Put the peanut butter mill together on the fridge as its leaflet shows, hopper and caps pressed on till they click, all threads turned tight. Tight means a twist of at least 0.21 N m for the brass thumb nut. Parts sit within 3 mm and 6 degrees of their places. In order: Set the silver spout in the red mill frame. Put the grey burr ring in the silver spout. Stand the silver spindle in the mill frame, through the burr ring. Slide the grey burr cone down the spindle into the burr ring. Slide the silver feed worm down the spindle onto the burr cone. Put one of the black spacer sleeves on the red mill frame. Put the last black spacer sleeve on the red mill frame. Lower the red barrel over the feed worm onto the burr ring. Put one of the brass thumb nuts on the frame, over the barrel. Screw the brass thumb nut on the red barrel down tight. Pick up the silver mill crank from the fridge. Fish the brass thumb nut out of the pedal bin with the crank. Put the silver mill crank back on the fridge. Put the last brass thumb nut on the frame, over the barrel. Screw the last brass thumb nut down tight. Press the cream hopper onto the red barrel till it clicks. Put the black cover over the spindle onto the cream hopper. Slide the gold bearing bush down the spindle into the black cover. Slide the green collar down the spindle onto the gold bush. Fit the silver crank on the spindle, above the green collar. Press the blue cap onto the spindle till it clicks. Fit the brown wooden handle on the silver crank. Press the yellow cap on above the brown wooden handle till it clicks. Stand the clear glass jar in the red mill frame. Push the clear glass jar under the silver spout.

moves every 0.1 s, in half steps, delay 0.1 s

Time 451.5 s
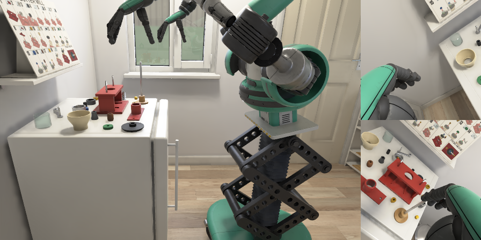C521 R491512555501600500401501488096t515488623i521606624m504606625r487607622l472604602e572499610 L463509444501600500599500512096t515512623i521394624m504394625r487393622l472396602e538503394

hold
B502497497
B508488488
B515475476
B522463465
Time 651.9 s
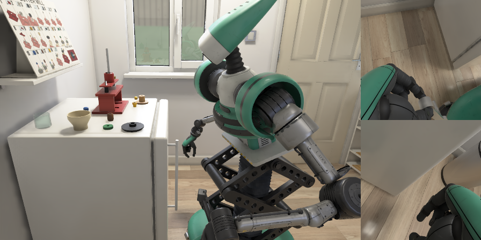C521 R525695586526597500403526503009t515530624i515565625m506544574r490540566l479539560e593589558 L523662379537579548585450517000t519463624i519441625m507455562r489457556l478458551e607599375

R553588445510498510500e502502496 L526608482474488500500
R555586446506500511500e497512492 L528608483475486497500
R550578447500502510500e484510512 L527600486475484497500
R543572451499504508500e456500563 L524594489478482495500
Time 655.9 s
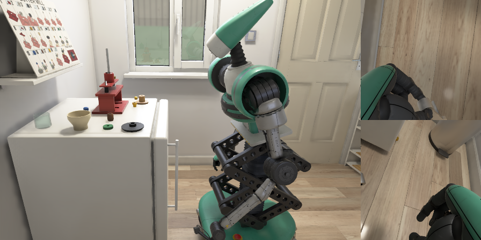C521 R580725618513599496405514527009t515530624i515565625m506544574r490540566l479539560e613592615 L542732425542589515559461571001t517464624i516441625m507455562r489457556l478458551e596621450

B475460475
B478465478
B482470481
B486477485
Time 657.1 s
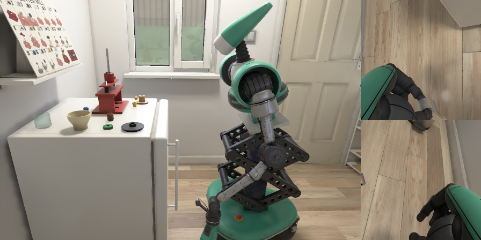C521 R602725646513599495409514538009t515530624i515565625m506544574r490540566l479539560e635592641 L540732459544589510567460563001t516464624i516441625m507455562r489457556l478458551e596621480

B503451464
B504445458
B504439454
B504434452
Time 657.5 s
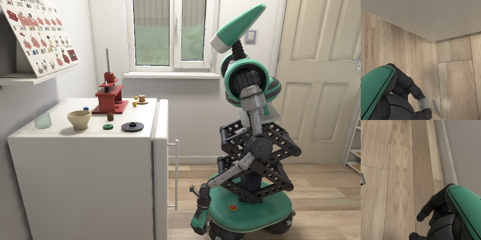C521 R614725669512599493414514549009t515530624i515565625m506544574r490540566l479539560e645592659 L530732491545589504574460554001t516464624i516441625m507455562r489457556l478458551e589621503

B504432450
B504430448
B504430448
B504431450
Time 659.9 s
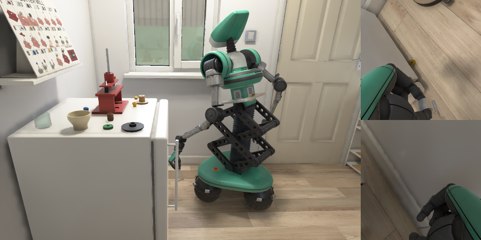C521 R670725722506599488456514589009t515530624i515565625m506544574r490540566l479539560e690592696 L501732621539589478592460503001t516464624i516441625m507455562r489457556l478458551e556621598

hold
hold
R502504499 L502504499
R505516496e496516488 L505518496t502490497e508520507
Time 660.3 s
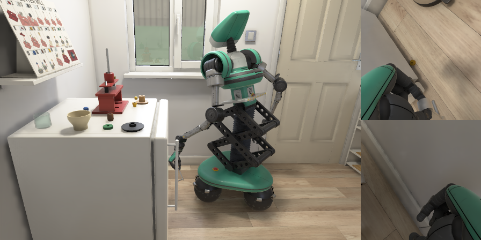C521 R670725722506599488456514589009t515530624i515565625m506544574r490540566l479539560e690592696 L501732621539589479592461503001t516464624i516441625m507455562r489457556l478458551e556621598

R505532496499500498500e491532482 L505536496499500498500e512540508
R505548493e488546484 L506552495e513556510
R502556499499500498500e485554497 L502558499499500498500e507558512
R503556498e486554501 L502556499e507556512
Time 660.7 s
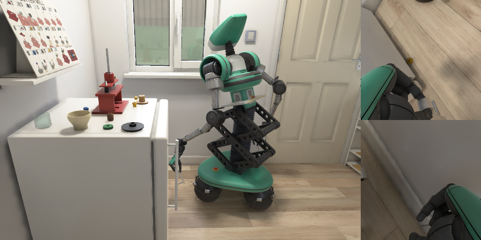C521 R671734720507599486456515589009t515530624i515565625m506544574r490540566l479539560e687601694 L502742620540589478591459504001t517464624i516441625m507455562r489457556l478458551e558630600

R501550502e487550503 L500552500e506554508
R500544500e490544500 L500544500e511550504
R498542501e490544503 L500542500e511550504
R500544500e490544503 L500542500e509550505
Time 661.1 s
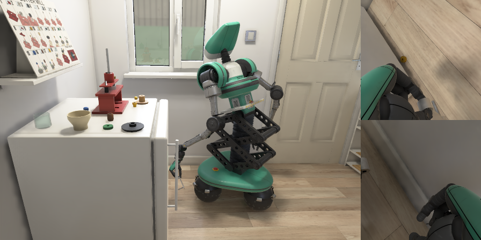C521 R671743720508599486456516589009t515530624i515565625m506544574r490540566l479539560e685611694 L502751620540589478591459504001t517464624i516441625m507455562r489457556l478458551e560641602

R498544504e490544503 L498542501e509550505
R497540502e490542500 L495538504501500502500e512550506
R494530505501500502500e492534496 L494528505e515548503
R494516505502500503500e494520492 L493512508501500502500e515530506
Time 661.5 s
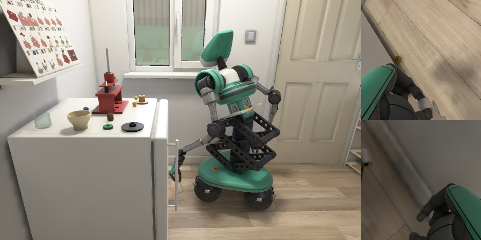C521 R671752721507599487456515589009t515530624i515565625m506544574r490540566l479539560e683619694 L502760620540589478591460504001t517464624i516441625m507455562r489457556l478458551e562651603

L495500507501500502500t500490497i501510497e509512505
R497500502 L495496504
hold
hold
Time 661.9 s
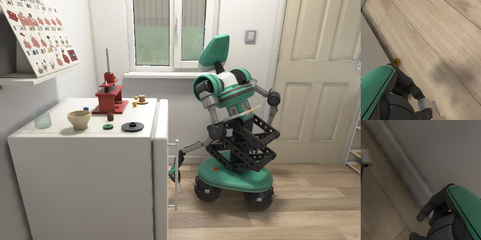C521 R670753722506599488456514589009t515530624i515565625m506544574r490540566l479539560e682620694 L501759621539589479592461504001t516464624i516441625m507455562r489457556l478458551e563652603

R502500499
B501501499
B506505500
B515511500
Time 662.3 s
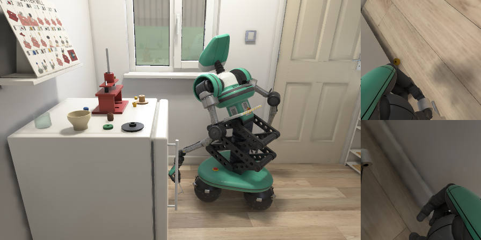C521 R669753722506599488456514589009t515530624i515565625m506544574r490540566l479539560e682620694 L500759621539590478592461503001t516464624i516441625m507455562r489457556l478458551e562652603

B525518501
B534524500
B540529501
B544533501
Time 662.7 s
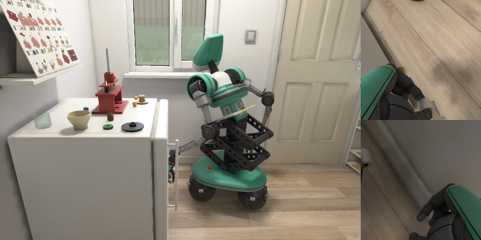C521 R654753724506599488456514589009t515530624i515565625m506544574r490540566l479539560e666620696 L485760623539589479592461504001t516464624i516441625m507455562r489457556l478458551e547652606

B546534501
B546533500
B543531500
B537527501
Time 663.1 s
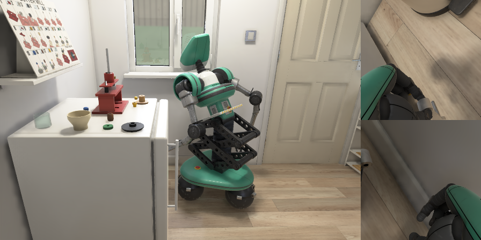C521 R631753727506599487456514589009t515530624i515565625m506544574r490540566l479539560e644620699 L463760626539589478592460504001t516464624i516441625m507455562r489457556l478458551e525652608

B529522501
L502498499 B520515501
B511508500
hold
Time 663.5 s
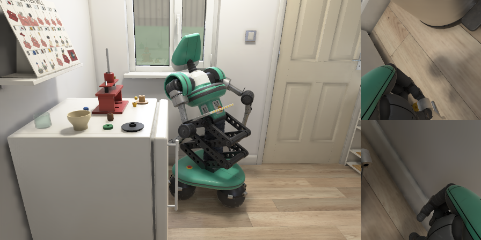C521 R620753728506599488456514588009t515530624i515565625m506544574r490540566l479539560e633620700 L452760627540589479592460504001t516464624i516441625m507455562r489457556l478458551e514652609

hold
Lt499490497
hold
hold
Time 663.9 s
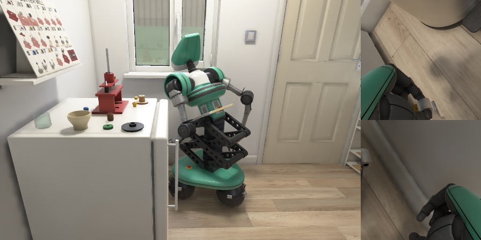C521 R620753728506599487456514589009t515530624i515565625m506544574r490540566l479539560e633620700 L452760627539589479592460504001t515464624i516441625m507455562r489457556l478458551e514652609

hold
L501510489495494504500e494500499
L505524478492488506500e488502497
L505530471489484509500e485504497
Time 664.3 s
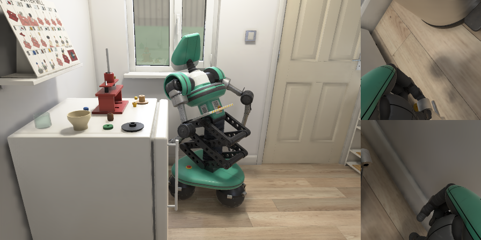C521 R620753728506599488456514589009t515530624i515565625m506544574r490540566l479539560e633620700 L452762625538590478592462508001t515464624i516441625m507455562r489457556l478458551e513652609

L504530469489482509500e483506498
L502530470489482509500e481506502
L502530470489484509500e478506505
L506530472489484509500e478506505
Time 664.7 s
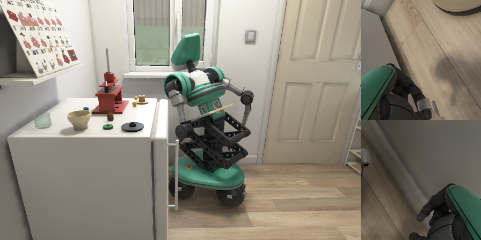C521 R620753728506599487456514589009t515530624i515565625m506544574r490540566l479539560e633620700 L453768619536590475592469522001t515464624i516441625m507455562r489457556l478458551e509654609

L505530471489484509500e475508504
L505530471489484509500e472508507
L505530471489484509500e469510509
L505530471489484509500t501490497e467510513
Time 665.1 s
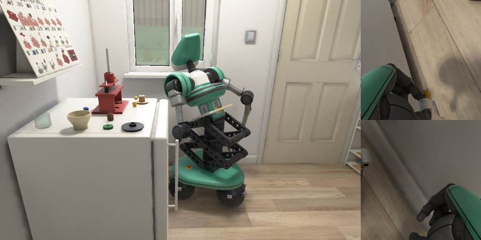C521 R620753728506599488456514589009t515530624i515565625m506544574r490540566l479539560e633620700 L454774613533590473591477535001t515464624i516441625m507455562r489457556l478458551e503655611

L505530471489484509500e464512516
L503530472491484507500e462512520
L502526473491484507500e462510523
L501516482494490505500e475508517
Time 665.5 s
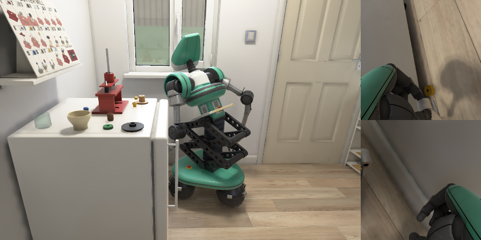C521 R620753728506599487456514588009t515530624i515565625m506544574r490540566l479539560e633620700 L455781607531590470588485546001t515464624i516441625m507455562r489457556l478458551e496658615

Le491504507
hold
hold
L501504494499500498500
L501508489
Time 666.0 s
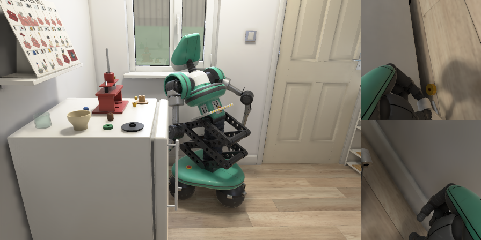C521 R620753728506599487456514589009t515530624i515565625m506544574r490540566l479539560e633620700 L455782605531590469587486548001t515464624i516441625m507455562r489457556l478458551e495658616

L499508486
L496508485498500501500
L494508487
L494508487
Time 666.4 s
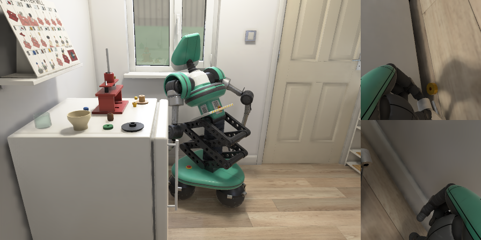C521 R620753728506599487456514589009t515530624i515565625m506544574r490540566l479539560e633620700 L454784603531590469587486548001t515464624i516441625m507455562r489457556l478458551e492658618

L492504486
L489504486
L489504486
L487502487
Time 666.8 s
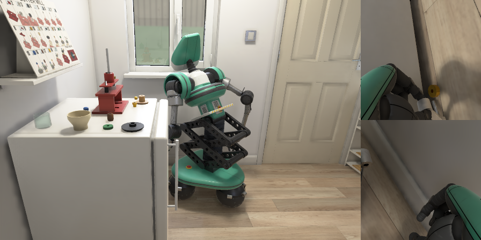C521 R620753728506599487456514589009t515530624i515565625m506544574r490540566l479539560e633620700 L453784600531590469587486548001t515464624i516441625m507455562r489457556l478458551e489659619

L485500491t502489497
L487500490
L485500491
L485500491
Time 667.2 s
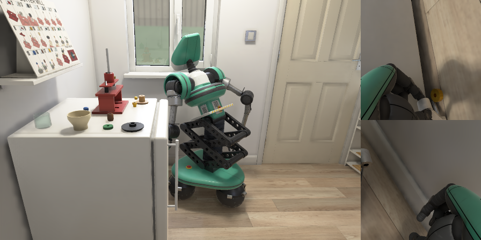C521 R620753728506599487456514589009t515530624i515565625m506544574r490540566l479539560e633620700 L450785598531590469587486548001t516464624i516441625m507455562r489457556l478458551e486659620

L489498493497500500500
hold
hold
hold
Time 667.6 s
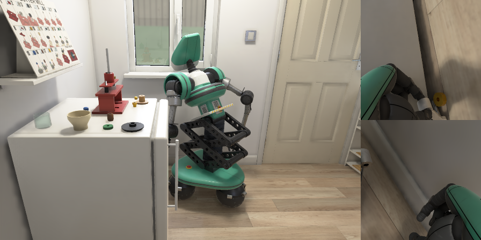C521 R620753728506599487456514589009t515530624i515565625m506544574r490540566l479539560e633620700 L448785597531589468587487548001t516464624i516440625m507455562r489457556l478458551e485659621

L498500507
L493500513
L491500517
L491500517
